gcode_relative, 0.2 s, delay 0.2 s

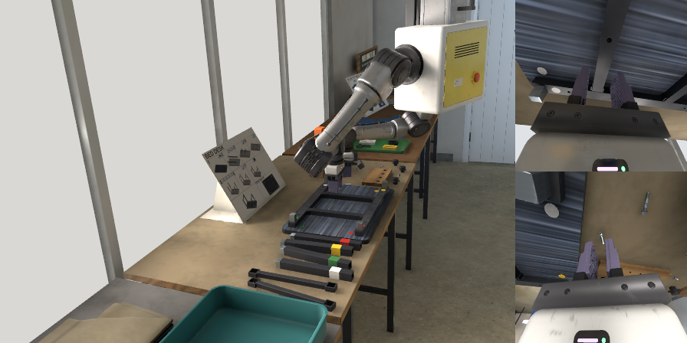R 403 30 56, 0 0 -100, 76 -65 0, 16. L 315 200 65, 2 -3 -100, -41 91 -4, 36. Base. Camera -881 1548 754, 74 -59 -32, -64 -76 -8

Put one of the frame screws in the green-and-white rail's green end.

T1 G91 G1 X-7.1 Y-7.2 Z-16.0 A0.0 B0.0 C-1.5 S16.4
